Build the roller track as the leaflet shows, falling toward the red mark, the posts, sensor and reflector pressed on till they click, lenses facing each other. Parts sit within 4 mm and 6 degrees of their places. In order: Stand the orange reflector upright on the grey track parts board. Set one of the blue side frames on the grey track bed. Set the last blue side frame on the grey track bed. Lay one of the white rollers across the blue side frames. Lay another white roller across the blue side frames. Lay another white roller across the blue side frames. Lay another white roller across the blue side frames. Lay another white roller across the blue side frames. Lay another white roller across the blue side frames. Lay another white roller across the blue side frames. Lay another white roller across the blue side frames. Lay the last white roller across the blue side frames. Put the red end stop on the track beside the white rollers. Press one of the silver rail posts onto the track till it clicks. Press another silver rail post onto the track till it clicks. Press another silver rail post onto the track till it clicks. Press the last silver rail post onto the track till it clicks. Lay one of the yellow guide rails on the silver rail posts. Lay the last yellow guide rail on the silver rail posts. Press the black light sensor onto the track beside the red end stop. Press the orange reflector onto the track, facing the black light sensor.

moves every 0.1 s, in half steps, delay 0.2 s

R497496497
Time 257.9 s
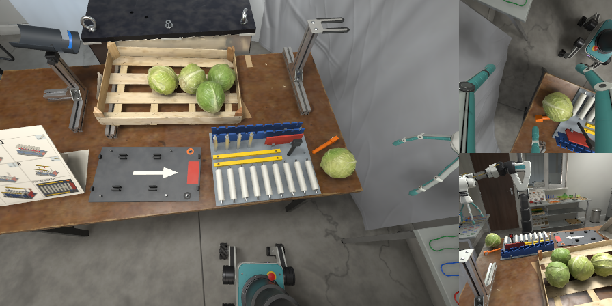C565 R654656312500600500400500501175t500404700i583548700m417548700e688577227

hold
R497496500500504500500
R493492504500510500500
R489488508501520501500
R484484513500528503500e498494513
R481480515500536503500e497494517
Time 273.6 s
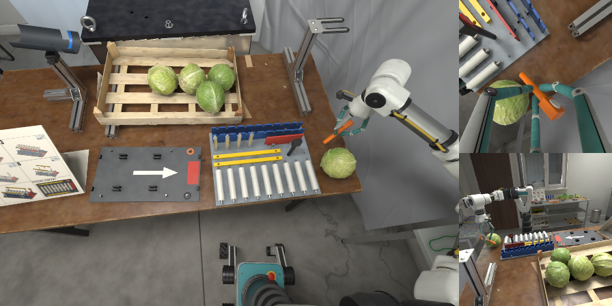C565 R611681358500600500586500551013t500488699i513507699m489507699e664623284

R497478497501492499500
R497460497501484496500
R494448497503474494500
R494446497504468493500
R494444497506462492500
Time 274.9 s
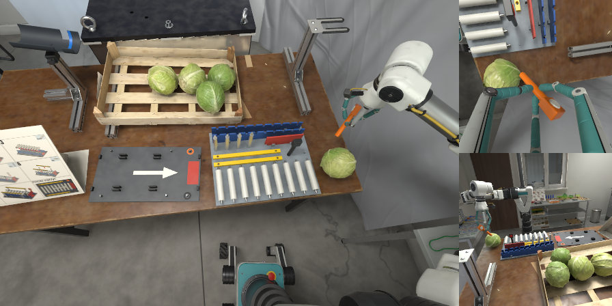C565 R610660358507599511548487587013t500488699i513507699m489507699e664611283

R489442491511454497500e513486485
R487440490511454497500
R486440489511454497500
R483442488511454497500
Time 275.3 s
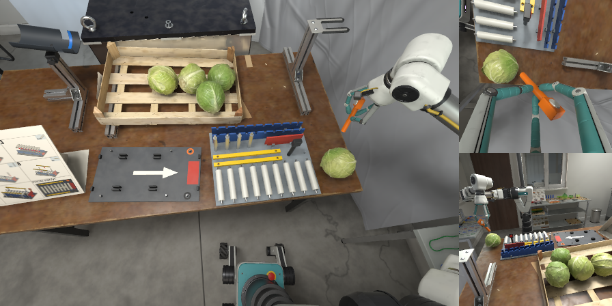C565 R609649358505598520519480596013t500488699i513507699m489507699e666606280

R480446488511454500500
R476448487511454500500
R470452484511454500500
R463464480511454503500
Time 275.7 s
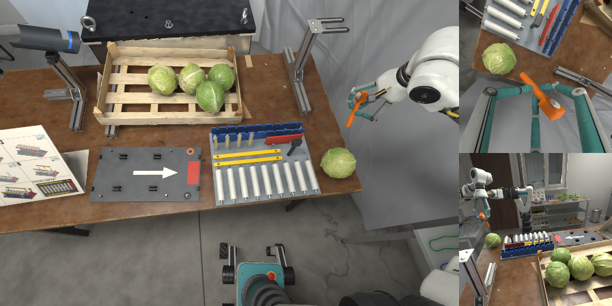C565 R606641357500596526496474596013t500488699i513507699m489507699e668605279

R458478480511456503500
R456498478510456504500
R458516480510454504500
R463532483510454504500
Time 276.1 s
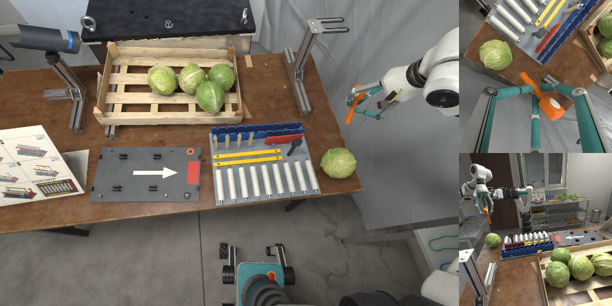C565 R600634354491594532471467590013t500488699i513507699m489507699e669604277

R472542486510454507500i489498497
R478548488510454507500
R485552490510454507500
R487552493508454509500
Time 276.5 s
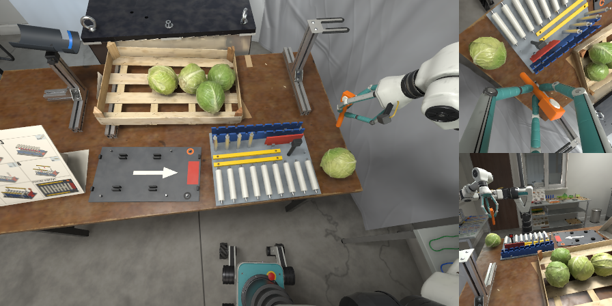C565 R593639352480592534449461577013t500488699i513507699m489507699e672609274

R490554493508454509500
R490554496507454510500
R493556496507454510500
R494556497507454510500
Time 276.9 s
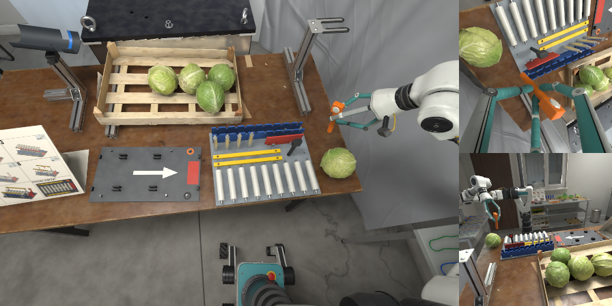C565 R590648350467589531432455558013t500488699i513507699m489507699e676616269

R496556499507454510500
R497554500506454511500
R497554500504454510500
R497556500504454510500
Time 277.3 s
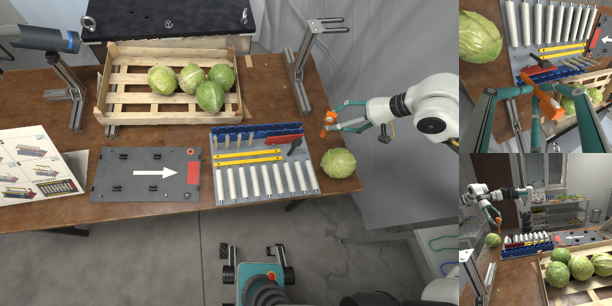C565 R589659350453585522421448533013t500488699i513507699m489507699e679623265

R496556501504454510500
R497556503503454511500
R497556503501454510500
R499556504500454511500
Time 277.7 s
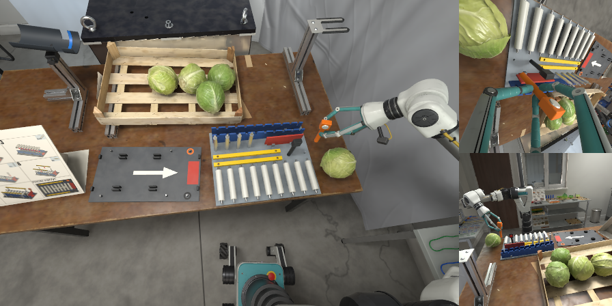C565 R588669349443582510419442510013t500488699i513507699m489507699e677628267

R497556503500456511500e470526535
R497552503500458511500
R499548501500460508500
R499548501499468507500
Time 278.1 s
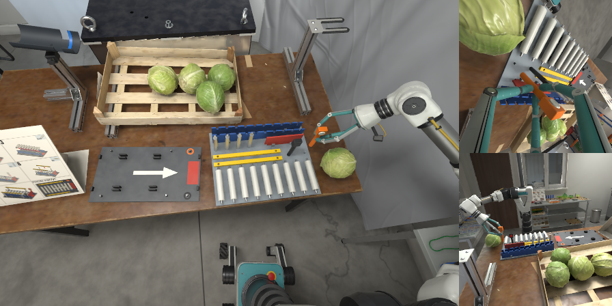C565 R587677349438578495423437491013t500488699i513507699m489507699e674632271

R499546501499476504500
R499532499500486503500
R497514497
hold
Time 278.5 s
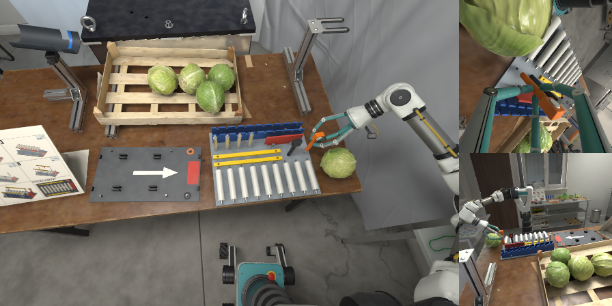C565 R587687349436574481430433476013t500488699i513507699m489507699e668637277

hold
hold
R497500500500498494500
R497502500
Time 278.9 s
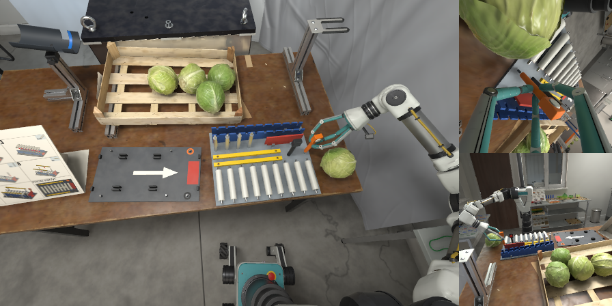C565 R587688349436574480430433474013t500488699i513507699m489507699e667637277

R496504499500498494500
R497506497
R497506497
R499506499
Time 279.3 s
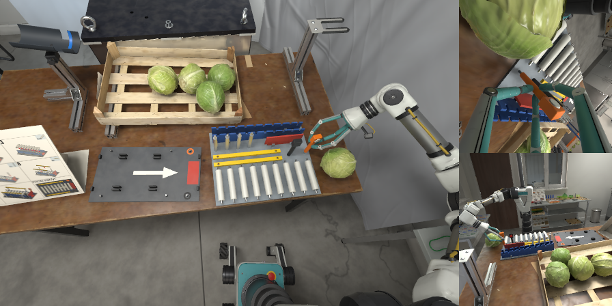C565 R587689349438576479429435473013t500488699i513507699m489507699e667637278

R499504499
R499504499
R497508497
R497512497
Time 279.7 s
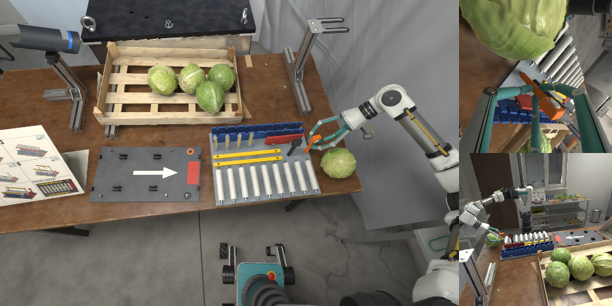C565 R587690349439576479429435473013t500488699i513507699m489507699e666638278

R499514499
R500512497
R500508497
hold
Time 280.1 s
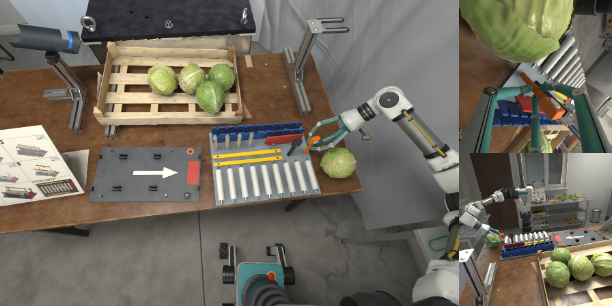C565 R587693349438576479429435473013t500488699i513507699m489507699e666639278

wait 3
Ri492498498m508498498
Ri497499499m503499499
Rt500499500i501500500m499500500
Rt500498500i501501500m499501500
Rt500497500i501501500m499501500
Rt500497500i502501500m498501500
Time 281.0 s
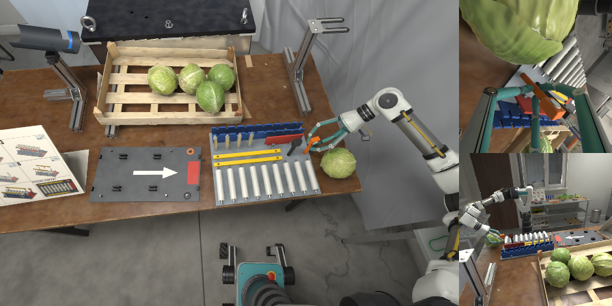C565 R587694349439576479429435473017t500487699i514509700m487508700e666639278

Rt500494500i505502500m495503500
Rt500489501i509505500m491505500
Rt500485501i513507500m488507500
Rt500484500i513507500m487507500
Ri508504500
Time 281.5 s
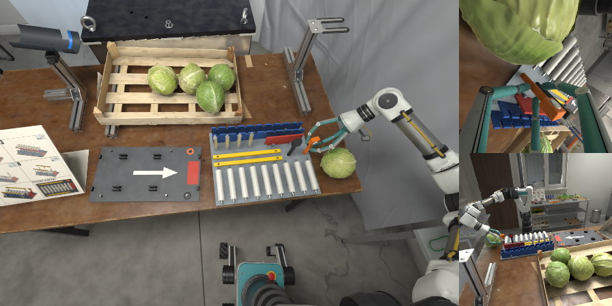C565 R587694349439576479429435473035t500477700i522513700m480512700e666639278

Ri503502500
hold
hold
R497494497
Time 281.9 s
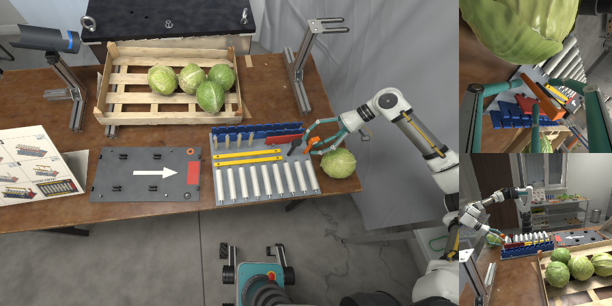C565 R587694349439576479429435473060t500464699i531518700m469518700e666639278

R497476497
R499450499e503480503
R497416500e503464509
R494392500t500502501i497498500m503498500
R484384504500496497500t500508501i492496500m508495500
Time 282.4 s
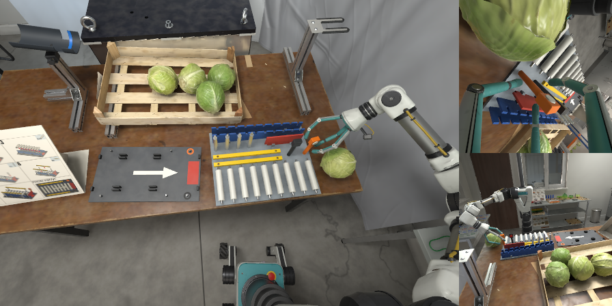C565 R588689349439576480429435473060t500464699i531518700m469518700e667638278

R472392508501490496500t500512500i489494500m511494500
R453420518503478492500t500513500i489494500m511494500
R436450526504466487500t500503499i498499499m502499499
R425474529507460485500t500511497i488493496m513492496e400468584
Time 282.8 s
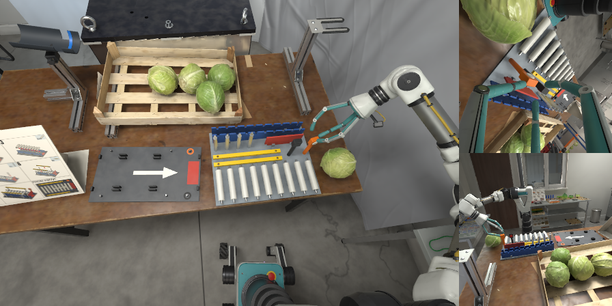C565 R585671350440577478428437471038t500474700i522513700m478513700e665631281

R420484530509456483500t500503500i498498500m503498500
R419488529510456485500t500503501i498499501m502499501
R419490529513456485500t500506499i493496498m507496498
R419492529514458486500t500520493i476486490m524486490e389454555
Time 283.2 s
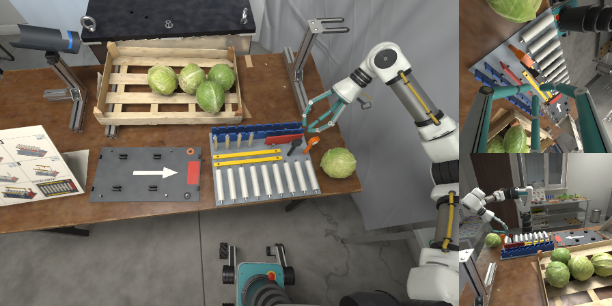C565 R572667355455583468434445449022t500482699i515509699m485508699e645624298

R420494527514458486500t500499500i502501501m498501501e386450547
R423494527514458486500t500491503e384448538
R423498527516456487500e379452531
R422502529517456489500e379460525
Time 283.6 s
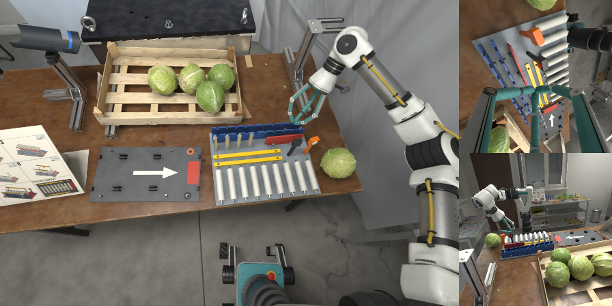C565 R560666361471589465445454430014t500485698i512507698m489506698e625616306

R422504526518458490500e381472521
R423510525517458492500m499501500e381486513
R425516523517458492500e381494507
R429526522518456493500e392502502
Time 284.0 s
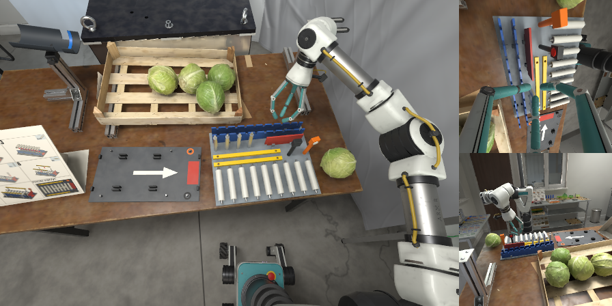C565 R549667365483593467461463416021t500483699i515509699m486508699e610611310

R433534520520456495500e407508499
R442544518518456496500
R450552512520458497500
R460560508518458499500
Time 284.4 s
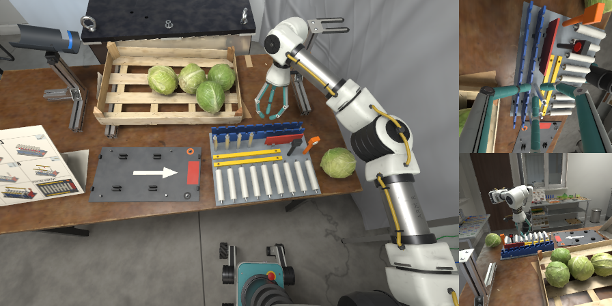C565 R538672370495596473483473405022t500483699i515509699m485509699e592610310

R470562504518462499500
R482558501514470500500
R490550498508480500500
R496532499506490500500
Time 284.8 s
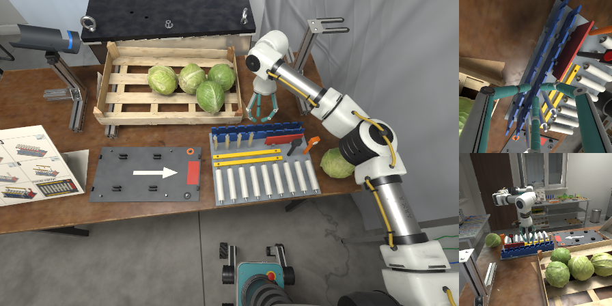C565 R532683373501599483506483402022t500483699i515509699m485509699e586615310

hold
hold
R499498496
hold
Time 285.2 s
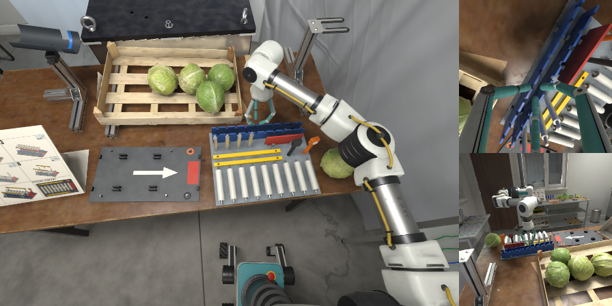C565 R532689373502599486512486402022t500483699i515509699m485509699e588619310

hold
R499512496
R499526496
R499542496e494520500
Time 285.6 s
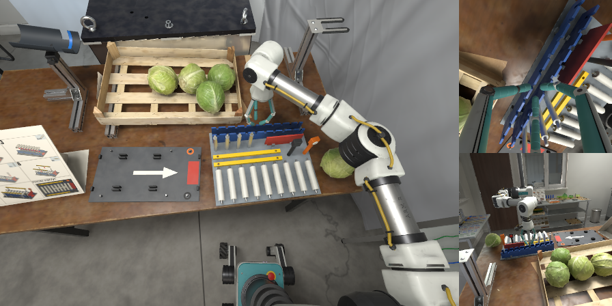C565 R532689373502599486512486402022t500483699i515509699m485509699e588619310

R499546496t500502500i498499500m502499500e496522499
R499542496t500504500i496498500m504498500e493522499
R499534496t500504500m504498500e494520497
R499520496t500504500i496498500m504498500
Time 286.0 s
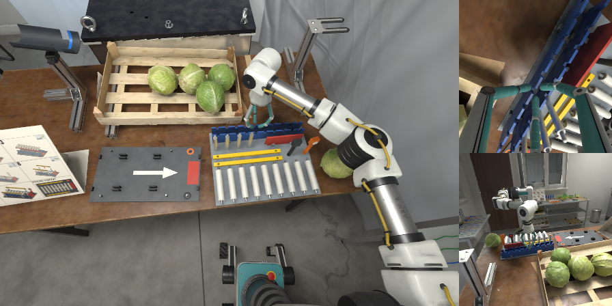C565 R532697372502599486512486402017t500485699i513508699m487508699e589623310

Rt500504500i496498500m504498500
Rt500508497i490494496m510494496
Rt500519492i476486488m524485488
Rt500530485i464478478m536478478
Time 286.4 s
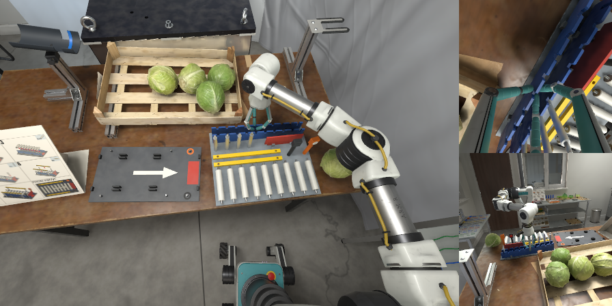C565 R532699372502599486512486402009t500489699i509506699m491506699e589624310

R500494497t500532484i465477477m536477476
R500476497t500532485i465477478m536477477
R499452496i465477477
R497420494
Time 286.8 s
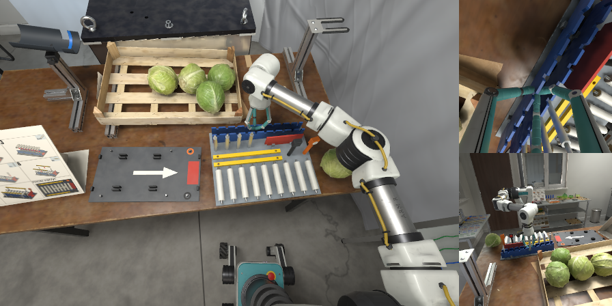C565 R532700372502599486512486402000t500492697i504505697m496505697e589624310

R497394491
R497376483e507438496
R498370472500504500500e518434496
R496376450500506500500e537438495
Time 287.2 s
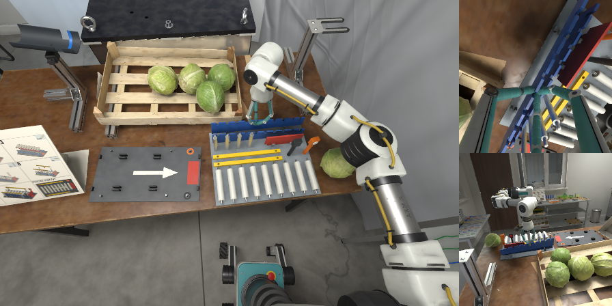C565 R532687372502599486512486402000t500495696i504504697m497504697e590619310

R498390432500508500500t500525488i462486479e552446494
R498410412503510500500t500494505i499510505m487497507e565438492
R497432400503512500500t500485510i511519513e568442489
R497460408501512499500t500484508i509518510m476501512e557460489
